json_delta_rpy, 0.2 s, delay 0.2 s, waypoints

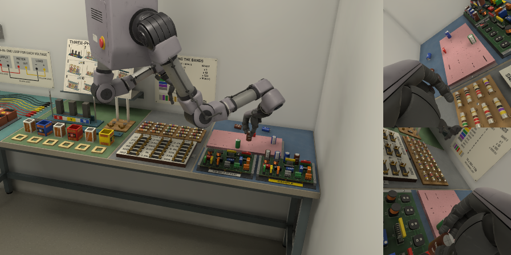R 500 -200 136, -1 4 -100, 7 100 4, 15, tips 14 31 124, 22 61 125, 5 63 125, -12 43 55, -28 40 50. L 368 216 158, 0 1 -100, -82 57 0, 21, tips 15 -21 124, 23 -71 125, 5 -43 74, -11 -40 66, -27 -37 59. Base. Camera -500 -1330 844, 48 77 -42, 86 -51 3

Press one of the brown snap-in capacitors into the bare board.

{"right": {"position": {"x": 1.4, "y": -2.4, "z": 1.1}, "rotation": {"roll": 0.3, "pitch": -0.6, "yaw": -0.1}, "grip": 0.01, "thumb": {"thumb_x": 6.0, "thumb_y": 38.9, "thumb_z": -20.0}, "index": {"index_x": -2.0, "index_y": -19.9, "index_z": -9.0}, "middle": {"middle_x": 0.0, "middle_y": -22.9, "middle_z": -12.0}, "ring": {"ring_x": 0.2, "ring_y": -0.7, "ring_z": 0.5}, "little": {"little_x": 0.6, "little_y": -1.4, "little_z": 1.7}}, "left": {"position": {"x": 1.7, "y": -2.2, "z": 0.1}, "rotation": {"roll": 0.0, "pitch": -0.1, "yaw": 0.1}, "thumb": {"thumb_x": 0.1, "thumb_y": -0.5, "thumb_z": 0.0}, "index": {"index_x": -0.6, "index_y": -0.1, "index_z": 0.0}, "middle": {"middle_x": 0.0, "middle_y": 0.0, "middle_z": 0.1}, "ring": {"ring_x": -0.1, "ring_y": 0.0, "ring_z": 0.1}, "little": {"little_x": -0.4, "little_y": -0.5, "little_z": -0.7}}, "base": {"forward": -30.0, "left": 16.4, "turn_left": 3.8}}
